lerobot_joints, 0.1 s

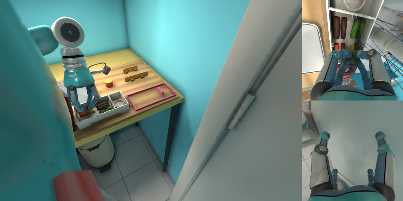R joints -28 7 9 64 110 -28 -46, 189 -365 689, 73 16 -66, 38 -91 20, 126, tips 0 -73 123, 72 0 123, 0 72 123, -72 0 123. L joints -27 34 14 118 55 -106 137, 152 433 922, -18 -27 -94, 73 -68 6, 15, tips 0 13 121, 11 0 120, 0 -15 122, -15 0 122. Torso joints 637. Base. Head 52 43. Camera 127 65 1236, 45 57 -68, 78 -62 0
{"right_j1.pos": -28.2, "right_j2.pos": 6.7, "right_j3.pos": 8.5, "right_j4.pos": 64.3, "right_j5.pos": 110.3, "right_j6.pos": -28.2, "right_j7.pos": -45.9, "right_grip.pos": 100, "right_thumb_x.pos": 0.0, "right_thumb_y.pos": -72.6, "right_thumb_z.pos": 123.2, "right_index_x.pos": 72.4, "right_index_y.pos": 0.0, "right_index_z.pos": 123.3, "right_middle_x.pos": 0.0, "right_middle_y.pos": 72.4, "right_middle_z.pos": 123.3, "right_ring_x.pos": -72.4, "right_ring_y.pos": 0.0, "right_ring_z.pos": 123.3, "left_j1.pos": -26.6, "left_j2.pos": 34.5, "left_j3.pos": 14.4, "left_j4.pos": 117.5, "left_j5.pos": 54.9, "left_j6.pos": -106.1, "left_j7.pos": 136.5, "left_grip.pos": 12, "left_thumb_x.pos": 0.0, "left_thumb_y.pos": 13.4, "left_thumb_z.pos": 120.6, "left_index_x.pos": 10.6, "left_index_y.pos": 0.0, "left_index_z.pos": 119.7, "left_middle_x.pos": 0.0, "left_middle_y.pos": -15.2, "left_middle_z.pos": 121.7, "left_ring_x.pos": -15.2, "left_ring_y.pos": 0.0, "left_ring_z.pos": 122.0, "t1.pos": 636.8, "forward.pos": 0.0, "left.pos": 0.0, "turn_left.pos": 0.0, "pan.pos": 51.5, "tilt.pos": 43.1}

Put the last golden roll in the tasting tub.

{"right_j1.pos": -28.2, "right_j2.pos": 6.6, "right_j3.pos": 8.6, "right_j4.pos": 64.3, "right_j5.pos": 110.3, "right_j6.pos": -28.4, "right_j7.pos": -46.0, "right_grip.pos": 100, "right_thumb_x.pos": 0.0, "right_thumb_y.pos": -72.5, "right_thumb_z.pos": 123.2, "right_index_x.pos": 72.3, "right_index_y.pos": 0.0, "right_index_z.pos": 123.3, "right_middle_x.pos": 0.0, "right_middle_y.pos": 72.3, "right_middle_z.pos": 123.3, "right_ring_x.pos": -72.3, "right_ring_y.pos": 0.0, "right_ring_z.pos": 123.3, "left_j1.pos": -30.3, "left_j2.pos": 35.4, "left_j3.pos": 15.1, "left_j4.pos": 118.1, "left_j5.pos": 57.4, "left_j6.pos": -100.0, "left_j7.pos": 133.0, "left_grip.pos": 0, "left_thumb_x.pos": 0.0, "left_thumb_y.pos": 13.9, "left_thumb_z.pos": 121.0, "left_index_x.pos": 10.6, "left_index_y.pos": 0.0, "left_index_z.pos": 119.8, "left_middle_x.pos": 0.0, "left_middle_y.pos": -10.1, "left_middle_z.pos": 119.5, "left_ring_x.pos": -10.3, "left_ring_y.pos": 0.0, "left_ring_z.pos": 120.1, "t1.pos": 636.9, "forward.pos": 0.2, "left.pos": 0.0, "turn_left.pos": 0.0, "pan.pos": 51.4, "tilt.pos": 43.0}
